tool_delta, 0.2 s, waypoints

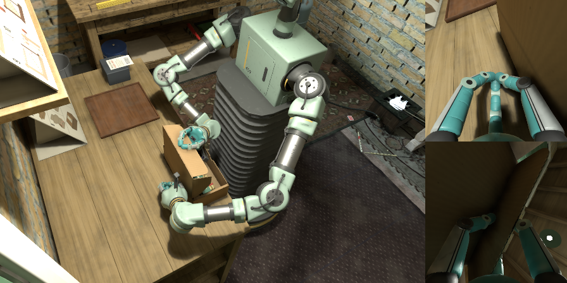R -45 849 623, -42 -50 -76, 49 -83 27, 0, tips 0 -9 146, 5 5 146, -5 4 146. L -97 1031 568, -31 56 77, 83 -23 51, 0, tips 0 6 146, 6 -5 147, -7 -5 147. Base. Camera 1860, 6 79 61, 100 -7 0

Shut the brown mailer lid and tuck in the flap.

R503511494532500518500t500498500i501500500m499500500 L500500499501500500501t500496499i496503497m505503497 B500500500
